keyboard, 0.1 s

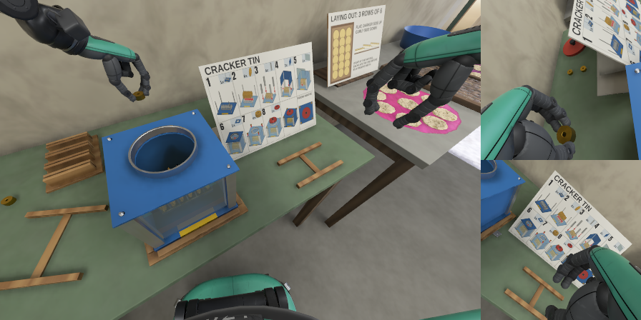R 253 174 244, -1 100 0, -58 0 81, 31, tips 15 24 124, 23 70 125, 7 70 125, -10 40 66, -22 39 59. L -258 242 408, 1 100 0, -49 1 -87, 19, tips 15 -29 124, 24 -63 126, 7 -64 125, -10 -43 56, -22 -42 51. Base. Head -7 42. Camera 474, 2 78 62, 100 -2 0

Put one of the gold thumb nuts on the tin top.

L> a2 r1 s8 q7 x15
